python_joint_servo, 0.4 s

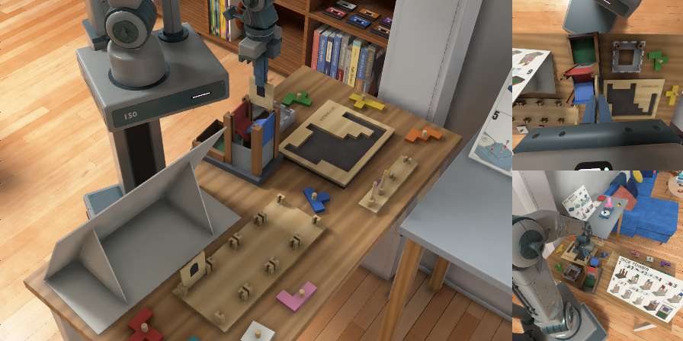R joints -58 6 -25 125 3 47 1, 369 212 245, 3 2 -100, -51 86 0, 4. Torso joints 543. Base. Camera 1383 -311 1079, -63 32 -71, 44 90 1
arm.servo_j([-1.016, 0.112, -0.437, 2.177, 0.059, 0.826, 0.010])
arm.gripper.move(0.004)
torso.move(0.543)
base.move(0.000, 0.000, 0.000)

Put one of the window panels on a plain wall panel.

arm.servo_j([-1.052, 0.204, -0.493, 2.194, 0.131, 0.765, -0.060])
arm.gripper.move(0.000)
